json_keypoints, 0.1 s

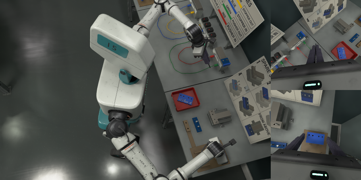R 606 -201 63, 38 17 -91, 42 -91 1, 100. L 469 283 201, 47 -9 -88, -19 -98 0, 4. Base. Camera 205 -489 1432, -9 39 -92, 99 17 -3
{"right": {"points": [560.2, -221.2, 172.2, 581.3, -146.6, 62.8, 631.2, -255.6, 63.7]}, "left": {"points": [411.7, 294.1, 306.4, 466.3, 271.3, 201.3, 470.8, 295.2, 201.3]}, "base": [0.0, 0.0, 0.000]}

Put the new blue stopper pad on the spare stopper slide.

{"right": {"points": [560.2, -222.2, 157.0, 580.3, -143.2, 48.5, 632.1, -259.1, 47.9]}, "left": {"points": [411.7, 294.1, 306.5, 466.6, 273.3, 201.3, 470.4, 293.3, 201.3]}, "base": [-0.2, 0.0, 0.000]}
